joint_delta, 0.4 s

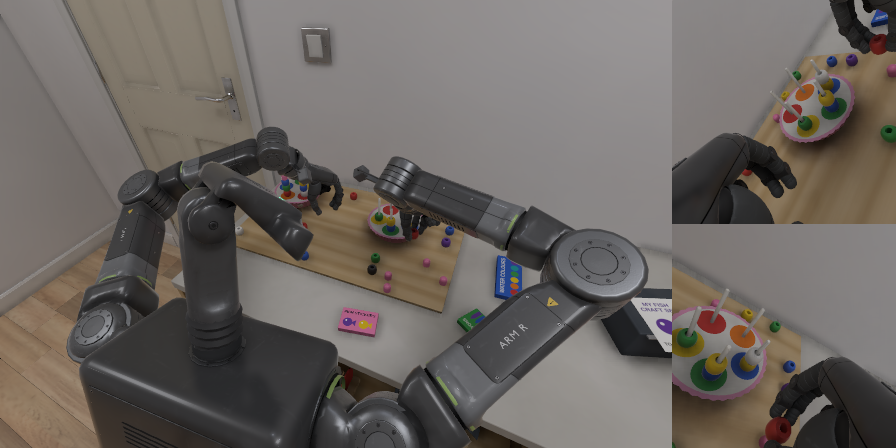R joints 140 42 -101 111 77 -90 88, 566 -183 876, -1 0 -100, 93 -37 -1, 19, tips 15 29 124, 24 62 126, 6 63 125, -9 41 62, -22 39 56. L joints 121 33 -79 97 84 -73 30, 594 46 884, 0 0 -100, -79 61 0, 29, tips 15 -24 124, 24 -68 125, 6 -69 125, -9 -40 65, -21 -39 60. Torso joints 84. Base. Camera -40 -248 1403, 71 30 -64, 34 -94 -7

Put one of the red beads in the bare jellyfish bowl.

R476385512257500532378484t500506499i500497499m500498499r499501498l501501499 L437657499602534556375499t500499500i500501500m500501500r500500499l500500500 B500500500
